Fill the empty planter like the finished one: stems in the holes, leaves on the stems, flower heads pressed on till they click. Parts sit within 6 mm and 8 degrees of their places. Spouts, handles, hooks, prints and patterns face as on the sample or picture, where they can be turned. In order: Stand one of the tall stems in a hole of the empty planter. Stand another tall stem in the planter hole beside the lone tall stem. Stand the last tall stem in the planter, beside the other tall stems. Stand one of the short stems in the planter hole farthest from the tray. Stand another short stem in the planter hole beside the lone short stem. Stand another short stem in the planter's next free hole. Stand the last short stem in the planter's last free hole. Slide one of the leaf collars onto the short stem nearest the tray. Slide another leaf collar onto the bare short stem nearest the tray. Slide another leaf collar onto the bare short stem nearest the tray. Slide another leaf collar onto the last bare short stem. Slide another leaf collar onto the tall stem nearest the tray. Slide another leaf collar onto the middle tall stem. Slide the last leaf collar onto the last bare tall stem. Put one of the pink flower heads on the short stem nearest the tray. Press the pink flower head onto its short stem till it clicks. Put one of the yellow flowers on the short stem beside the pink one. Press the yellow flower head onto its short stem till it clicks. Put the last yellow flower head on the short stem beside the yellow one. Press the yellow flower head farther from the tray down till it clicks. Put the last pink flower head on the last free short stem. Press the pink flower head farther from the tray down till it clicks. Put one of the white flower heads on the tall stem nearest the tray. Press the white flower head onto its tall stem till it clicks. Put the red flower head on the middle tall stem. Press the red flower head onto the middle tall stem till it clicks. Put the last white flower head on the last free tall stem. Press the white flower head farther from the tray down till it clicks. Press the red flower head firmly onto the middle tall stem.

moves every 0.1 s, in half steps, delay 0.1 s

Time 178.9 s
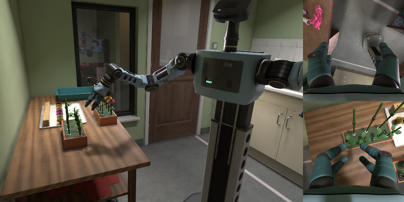C517 R424587515444582488479500598029t519477631i519523631m481522631r481478631e504567576 L612539362500600500430500571112t519566631i519434631m481434631r481566631e668518401

B504454481
B505448479
B505443477
B505439475
B505436474
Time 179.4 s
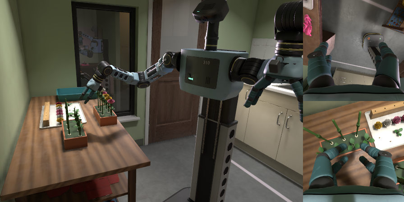C517 R405587545443582492486500599029t519477631i519523631m481522631r481478631e490567599 L582539378500600500435500576112t519566631i519434631m481434631r481566631e641518413

B505433473
B505430472
B505429471
B505430471
B505431471
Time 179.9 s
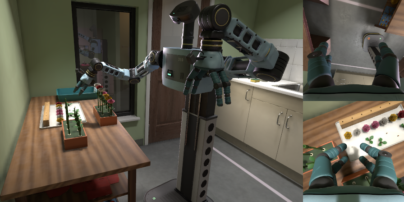C517 R383587589442582498496500600029t519477631i519523631m481522631r481478631e473567634 L542539406500600500443500582112t519566631i519434631m481434631r481566631e605518434

B506432472
B506434474
B505438475
B504442476
B504447478
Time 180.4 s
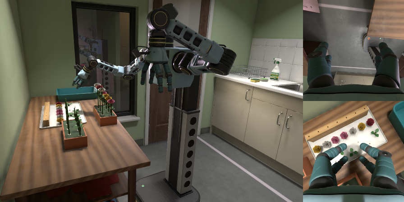C517 R365587634443582503506500600029t519477631i519523631m481522631r481478631e459567670 L505539436500600500451500587112t519566631i519434631m481434631r481566631e571518458

B504452481
B504458483
B503465486
B503472489
R504496496 B502480492
